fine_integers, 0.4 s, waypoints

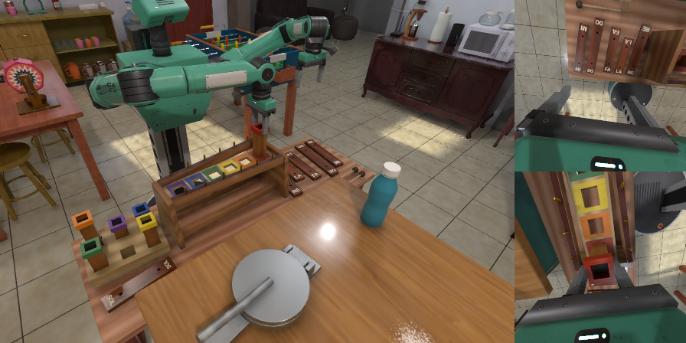R 506 181 297, 0 0 -100, -100 -8 0, 48. L 410 490 380, 0 0 -100, 0 -100 0, 110. Base. Camera 1243 -332 800, -65 44 -62, 55 83 2
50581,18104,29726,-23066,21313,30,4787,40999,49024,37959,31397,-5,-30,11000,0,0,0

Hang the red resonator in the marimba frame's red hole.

50581,18104,22226,-23051,21254,61,4030,41002,48959,37984,31409,-6,-16,11000,-4,22,8
